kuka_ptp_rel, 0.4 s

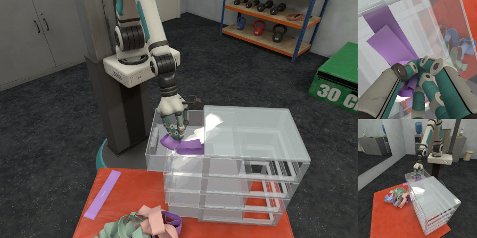R joints 18 11 130 3 14 104, 533 -151 852, 40 -12 -91, -54 -83 -13, 2, tips 0 -8 149, 10 -5 147, 4 6 150, -4 11 149, -11 -6 146. Torso joints 567. Camera 989 -579 1464, -55 52 -65, 69 73 0

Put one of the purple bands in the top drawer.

PTP_REL {A1 -0.04, A2 1.79, A3 -0.35, A4 -0.14, A5 -0.55, A6 -0.02}
GRIP(47.0)
